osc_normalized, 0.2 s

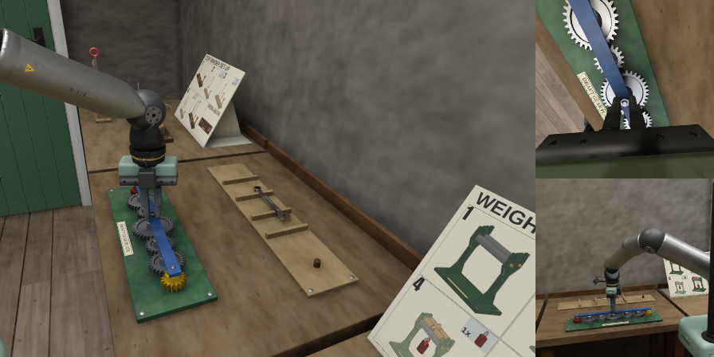R 373 452 67, 0 1 -100, 95 -30 0, 12. Base. Camera 267 -260 496, 43 79 -44, 89 -44 7

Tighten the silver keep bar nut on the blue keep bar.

[-0.001, -0.002, -0.002, 0.002, 0.001, -0.636, 0.85, 0.000, 0.000, 0.000]
